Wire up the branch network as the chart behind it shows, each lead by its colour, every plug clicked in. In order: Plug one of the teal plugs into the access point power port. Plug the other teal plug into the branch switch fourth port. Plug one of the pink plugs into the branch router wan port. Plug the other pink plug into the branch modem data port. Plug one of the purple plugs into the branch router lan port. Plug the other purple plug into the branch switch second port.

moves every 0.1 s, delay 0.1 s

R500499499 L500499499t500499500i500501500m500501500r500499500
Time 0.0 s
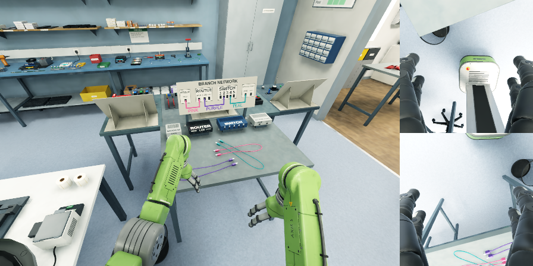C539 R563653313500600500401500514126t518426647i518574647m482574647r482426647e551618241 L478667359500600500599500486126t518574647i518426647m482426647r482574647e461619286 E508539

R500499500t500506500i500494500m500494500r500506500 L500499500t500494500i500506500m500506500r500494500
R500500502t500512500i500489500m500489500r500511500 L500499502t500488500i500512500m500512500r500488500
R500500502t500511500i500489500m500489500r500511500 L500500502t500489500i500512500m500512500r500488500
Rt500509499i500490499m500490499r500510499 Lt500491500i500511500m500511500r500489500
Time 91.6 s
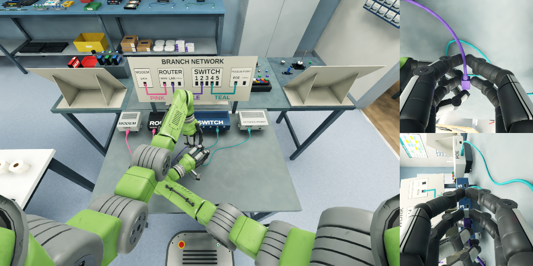C554 R504675348570517570492598484000t518492646i518505646m482510646r482490646e518634263 L493676357520594470547518587000t518504648i518491648m482485646r482514647e463610301 E500554

L500499498t500491496i500513494m500509497r500491497
Lt500480489i500528484m500525489r500476489
Lt500471481i500539472m500537477r500464478
Lt500470479i500541469m500538475r500462475
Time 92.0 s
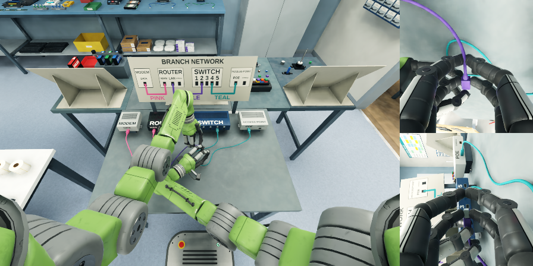C554 R504675348570517570492598484000t518492646i518505646m482510646r482490646e518634263 L493676357520594471547518587000t518502647i518492648m482487646r482512646e463611301 E500554

hold
Lt500471480
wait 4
Rt500499500i500501499m500498499r500502499
Rt500494501i500507501m500504500r500496500
Rt500490501i500512501m500507500r500493500
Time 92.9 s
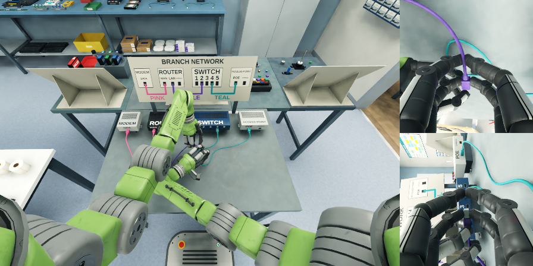C554 R504675348570517570492598484000t518491646i518506646m482511646r482489646e518634263 L493676357520594471547518587000t519502647i518492648m482488646r482511646e463611301 E500554

Ri500511501m500508500r500493500
Rm500505500
hold
hold
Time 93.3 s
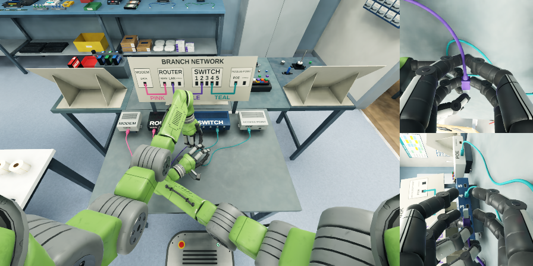C554 R504675348570517570492598484020t518482647i518518647m482518646r482482646e518634263 L493676357520594470547518587000t519502647i518492648m482488646r482511646e463611301 E500554

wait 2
R500499498t500497500i500503500m500502500r500498500
R497498492
R495497485500498501500i500502500m500502500 L501499499500499500500
R497496480497491502500 L502499499500494502500
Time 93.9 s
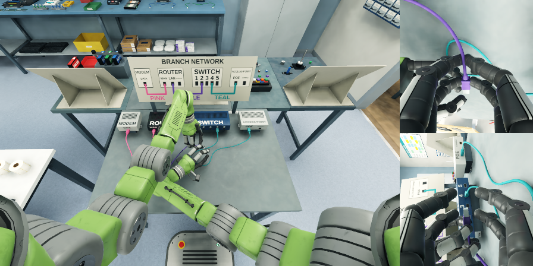C554 R503675344569517571491598484025t518479647i518520647m482520646r482480646e519634260 L493676357520593470546518587000t519502647i518492648m482488646r482511646e463611300 E500554

R503496478494482503500 L503499500501488504500
R514496484492474504500 L505499500502482507500
R524496493489470506500 L506499501503476509500
R532495500484474509500 L507499503503472509500
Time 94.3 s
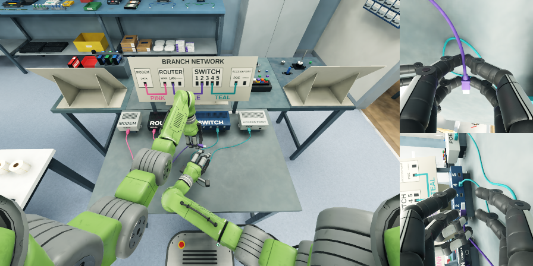C554 R507674339539532586493594468025t518479647i518520647m482520646r482480646e546639243 L494676359518596478520518596000t519502647i518492648m482488646r482511646e464614298 E500554

R539492504477482512500 L507500503503470509500
R546488508470490514500 L506500504504468508500
R552483511464499515500 L505500503505467507500
R555482513459504514500 L504499503505467506500
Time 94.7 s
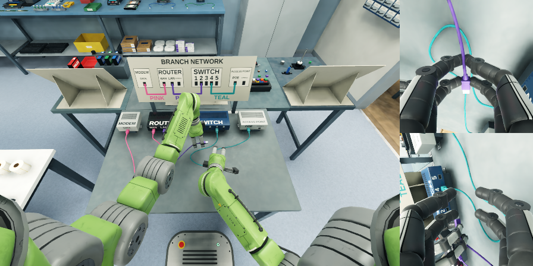C554 R526670342515573567483569429025t518479647i518520647m482520646r482480646e552632233 L497676361513599491471512595000t519501647i518492648m482488646r482511645e465619293 E500554

R553484513458505513500 L505500503505468504500
R551485513459506512500e490474582 L505500504505470504500
R545487512464506509500e503472581 L506500503505470503500
R532489508474505506500e508472562 L508499503506468502500
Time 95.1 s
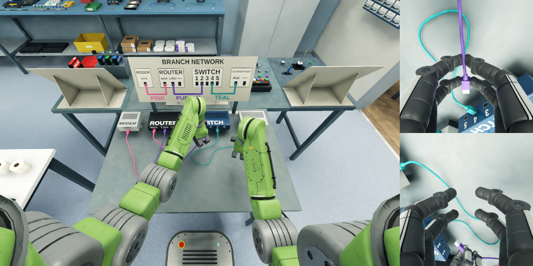C554 R549666347503599515469515406025t518479647i518520647m482520646r482480646e548622262 L499676363508600504430503572000t519501647i518492648m482488646r482511645e467623289 E500554

R518493503484504503500e507479537 L508500502507466501500
R507496499493502501500e503488517 L506499502508464499500
L505500502508464498500
L505501504508467497500
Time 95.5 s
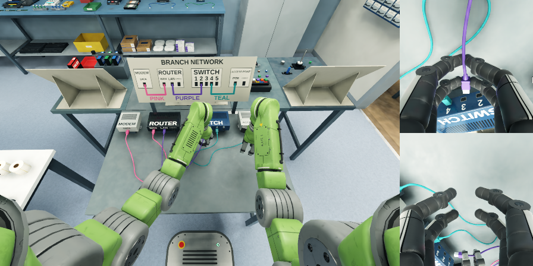C554 R553664347499600500466500406025t518479647i518520647m482520646r482480646e549616271 L502677365502598518403498526000t519501647i518492648m482488646r482511645e469626284 E500554

L505506507507474497500
L503513511505483498500
L501514512502492499500
L500511508501497500500
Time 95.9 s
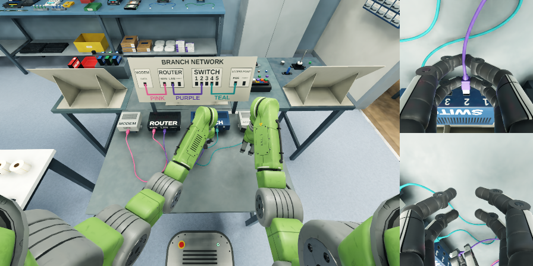C554 R553664347500600500466500406025t518479647i518520647m482520646r482480646e549616271 L504681370499597525400500498000t518501647i518492648m482488646r482511645e470627285 E500554

L499506504
hold
hold
hold
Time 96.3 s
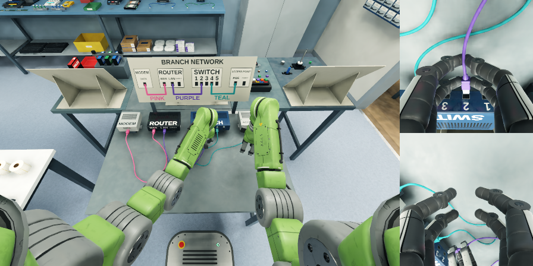C554 R553664347500600500466500406025t518479647i518520647m482520646r482480646e549616271 L504683371499597525400499497000t518501647i518492648m482488646r482511645e471627286 E500554

hold
hold
hold
R499499499
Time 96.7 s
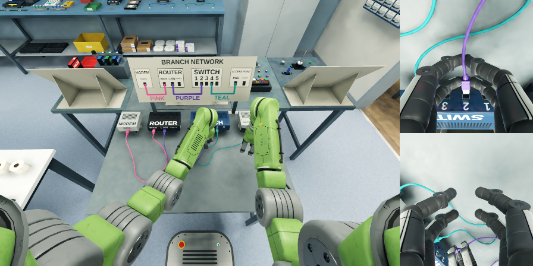C554 R553664347500600500466500406025t518479647i518520647m482520646r482480646e549616271 L504683371499597525400500497000t518501647i518492648m482488646r482511645e471627286 E500554

hold
hold
L498499504500504498500
R499499499 L496499509500506497500
L496499509500504498500
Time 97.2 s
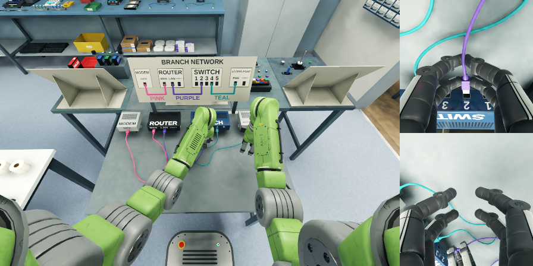C554 R553664347500600500466500406025t518479647i518520647m482520646r482480646e549616271 L503683374503597525400502503000t518501647i518492648m482488646r482511645e470627287 E500554

L499499505
L500499504
L499499504
L499499505
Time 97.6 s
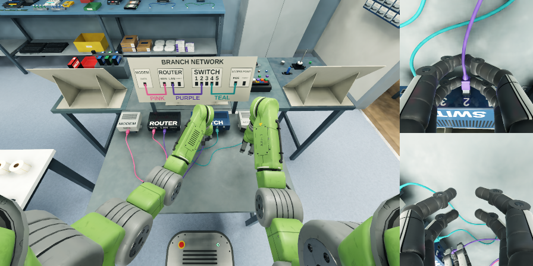C554 R553664347500600500466500406025t518479647i518520647m482520646r482480646e549616271 L503683376503597525400502503000t519501647i518492648m482488646r482511645e470625289 E500554

L499499505
L499498504r500463476
hold
hold
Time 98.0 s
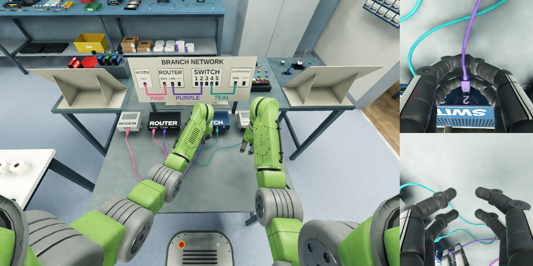C554 R553664347500600500466500406025t518479647i518520647m482520646r482480646e549616271 L503683377503597525400502503000t519501647i518492648m482488646r482511645e470624291 E500554

hold
hold
hold
L499499504
L499499506
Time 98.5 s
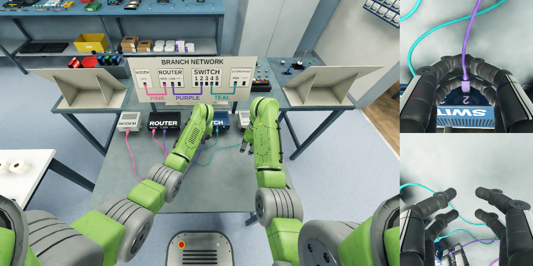C554 R553664347500600500466500406025t518479647i518520647m482520646r482480646e549616272 L503683378503597525400502503000t519501647i518492648m482488646r482511645e470624291 E500554

L499498509
L499498511
L499498513
L499499513
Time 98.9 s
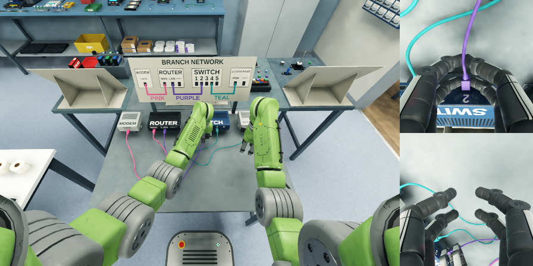C554 R553664348500600501466500406025t518479647i518520647m482520646r482480646e549616273 L503683380503597524400502503000t519501647i518492648m482488645r482511645e471622295 E500554

hold
L499498509
L499498506
L499498502
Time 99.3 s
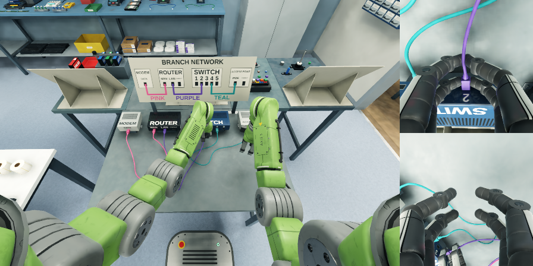C554 R553664348500600501466500406025t518479647i518520647m482520646r482480646e549616273 L503683380503597524400502503000t519501647i518492648m482488645r482511645e471622295 E500554

L499498499
L499499497
L499499497
hold
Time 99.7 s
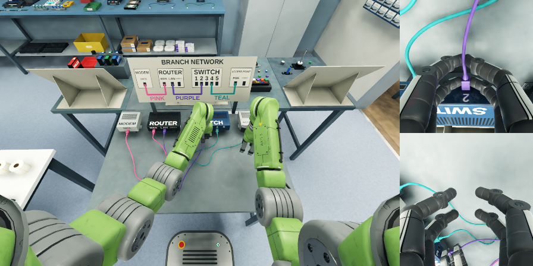C554 R553664347500600500466500406025t518479647i518520647m482520646r482480646e549616271 L503683378503597525400502503000t519501647i518492648m482488645r482511645e470624291 E500554

hold
hold
Rt500498500i500503500m500503500r500497500 L499499499t500472481i500541470m500537477r500464477
Rt500492500i500508500m500509500r500492500 L499499500t500482488i500530480m500528485r500473485
Rt500487500i500514500m500514500r500486500 L499499501t500502496i500507493m500509496r500492496
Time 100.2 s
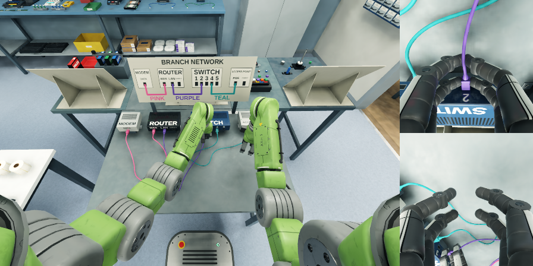C554 R553664347500600500466500406031t518476647i518523647m482523646r482477646e549616271 L503683378503597525400502503000t519502647i518492648m482487646r482511645e470624291 E500554

Rt500486500i500515500m500515500r500485500 Lt500516500i500489499m500494501r500507501
Lt500519500i500486500m500492501r500509501
L499499500m500492501r500510502
Rt500498500 L500494498t500506501i500493501r500506501
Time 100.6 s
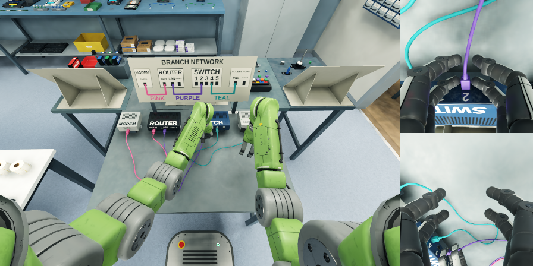C554 R553664347500600500466500406058t518463647i518537647m482537646r482463646e549616271 L503683379503597525400502503022t519520646i518482646m482481647r482519646e470623292 E500554

L500487494t500502500i500497500
L500478483t500506500i500493500m500493500r500506500
L499471471t500512500i500488500m500489500r500511500
L499468459t500515500i500484500m500485500r500515500
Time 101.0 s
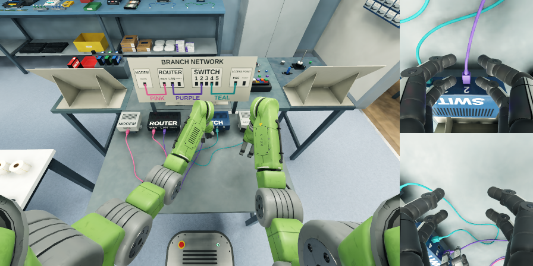C554 R553664347500600500466500406060t518462647i518538647m482538646r482462646e549616271 L503674372503597526400502503037t519527646i518474647m482473647r482526647e469626286 E500554

L500470453
L500478463
L500487478
L500495491
